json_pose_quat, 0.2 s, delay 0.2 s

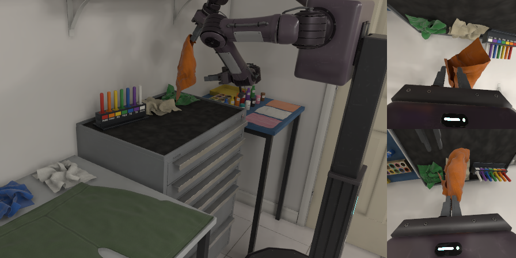R 607 30 1314, 50 -1 -87, 3 100 1, 2. L 540 -10 1144, 97 6 -25, -6 100 1, 27. Base. Camera -232 1336 1545, 49 -78 -39, -83 -55 7
{"right": {"position": [0.607, 0.030, 1.314], "rotation": [0.259, 0.015, 0.966, 0.001], "gripper": 0.002}, "left": {"position": [0.540, -0.010, 1.144], "rotation": [0.611, -0.020, 0.791, 0.023], "gripper": 0.027}, "base": [0.000, 0.000, 0.000]}

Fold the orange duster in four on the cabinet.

{"right": {"position": [0.607, 0.046, 1.314], "rotation": [0.259, 0.056, 0.964, 0.014]}, "left": {"position": [0.581, -0.015, 1.145], "rotation": [0.640, -0.080, 0.761, 0.071]}}
